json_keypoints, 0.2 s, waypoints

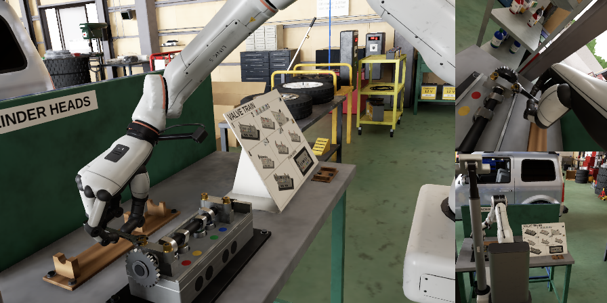R 674 248 109, 11 6 -99, 11 99 8, 0, tips 25 52 154, 26 82 156, 9 64 89, -14 62 79, -31 59 72. Base. Camera 151 724 476, 48 -83 -29, -87 -48 -6
{"arm": {"points": [661.3, 240.3, 227.6, 673.2, 238.0, 107.8, 675.4, 257.8, 109.3], "thumb": [24.6, 52.4, 153.7], "index": [25.6, 81.7, 156.3], "middle": [9.1, 63.5, 89.4], "ring": [-14.4, 61.5, 79.0], "little": [-31.4, 59.3, 71.9]}, "base": [0.0, 0.0, 0.000]}

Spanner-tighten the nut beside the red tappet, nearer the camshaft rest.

{"arm": {"points": [659.7, 236.5, 227.3, 672.3, 233.3, 107.5, 675.6, 253.5, 109.1], "thumb": [26.5, 61.8, 149.8], "index": [27.8, 69.9, 150.1], "middle": [9.1, 63.6, 89.4], "ring": [-14.6, 61.9, 78.6], "little": [-30.7, 59.3, 72.0]}, "base": [-0.1, -0.1, 0.000]}
